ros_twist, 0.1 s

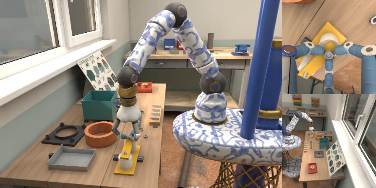R 399 226 64, 0 0 -100, -98 -19 0, 23, tips 0 -19 132, 17 10 133, -17 10 133. Base. Camera 251 930 523, 13 -92 -36, -99 -13 -2

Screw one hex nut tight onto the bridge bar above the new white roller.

twist: {linear: {x: -0.002, y: -0.002, z: -0.006}, angular: {x: -0.01, y: 0.00, z: 0.05}}
gripper: {position: 0.019}
thumb: {thumb_x: 0.000, thumb_y: 0.023, thumb_z: 0.000}
index: {index_x: -0.034, index_y: -0.009, index_z: 0.000}
middle: {middle_x: 0.031, middle_y: -0.014, middle_z: 0.001}
cmd_vel: {linear: {x: 0.000, y: 0.000}, angular: {z: 0.00}}
